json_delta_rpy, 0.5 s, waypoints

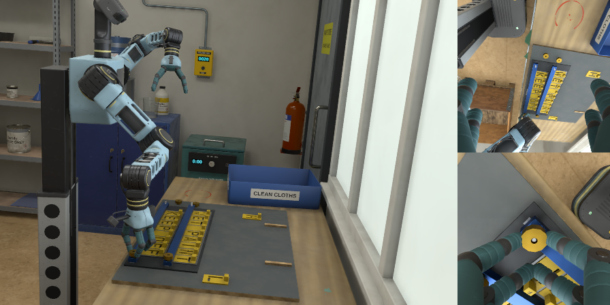R 245 -543 52, 5 7 -100, -60 80 2, 19, tips 18 -17 130, 19 18 131, -19 5 127, -19 -5 127. L 302 141 444, -1 -34 -94, 100 0 -1, 112, tips 19 66 131, 19 -66 131, -19 -66 131, -19 66 131. Base. Camera 330 -1801 652, 12 97 -23, 99 -10 7

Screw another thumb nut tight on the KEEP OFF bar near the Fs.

{"right": {"position": {"x": 0.9, "y": -3.1, "z": -0.1}, "rotation": {"roll": 0.1, "pitch": 0.1, "yaw": -8.2}, "grip": 0.03, "thumb": {"thumb_x": 1.2, "thumb_y": 22.3, "thumb_z": -10.0}, "index": {"index_x": -2.0, "index_y": -34.2, "index_z": -19.1}, "middle": {"middle_x": 0.0, "middle_y": -20.8, "middle_z": -13.0}, "ring": {"ring_x": 0.0, "ring_y": 20.9, "ring_z": -13.0}}, "left": {"position": {"x": 0.0, "y": -0.3, "z": 0.1}}, "base": {"forward": 0.0, "left": -0.1, "turn_left": 0.0}}
